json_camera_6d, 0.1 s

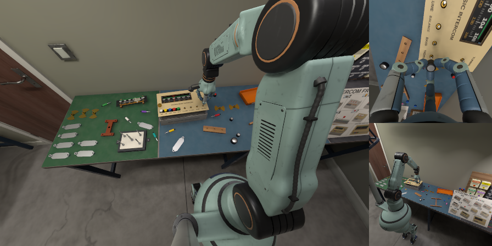R 113 -131 705, 0 51 86, 15 -85 50, 16, tips 0 -15 146, 14 8 146, -15 8 146. Base. Head -5 60. Camera 713, 0 -50 -87
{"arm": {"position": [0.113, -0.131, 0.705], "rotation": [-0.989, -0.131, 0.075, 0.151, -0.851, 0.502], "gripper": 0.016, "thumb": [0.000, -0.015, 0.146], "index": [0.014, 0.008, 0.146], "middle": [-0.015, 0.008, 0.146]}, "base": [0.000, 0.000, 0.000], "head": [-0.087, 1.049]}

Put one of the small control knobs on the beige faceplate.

{"arm": {"position": [0.113, -0.131, 0.705], "rotation": [-0.989, -0.131, 0.075, 0.151, -0.851, 0.502], "gripper": 0.001, "thumb": [0.001, -0.003, 0.140], "index": [-0.003, -0.002, 0.136], "middle": [-0.001, 0.000, 0.138]}, "base": [0.000, 0.000, 0.000], "head": [-0.090, 1.046]}
